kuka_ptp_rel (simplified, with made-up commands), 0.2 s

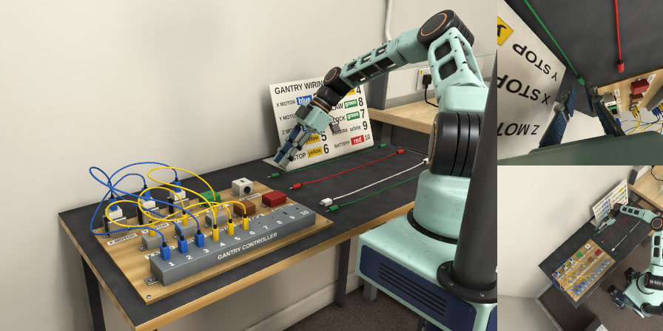R joints 53 63 48 77 -5 57 80, 617 -97 56, 17 59 -79, -98 21 -6, 24. Torso joints 307. Base. Camera -309 676 514, 76 -53 -37, -58 -82 -1

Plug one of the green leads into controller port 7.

PTP_REL {A1 0.84, A2 3.12, A3 1.23, A4 -0.83, A5 -0.01, A6 0.48, A7 -4.57}
GRIP(20.9)
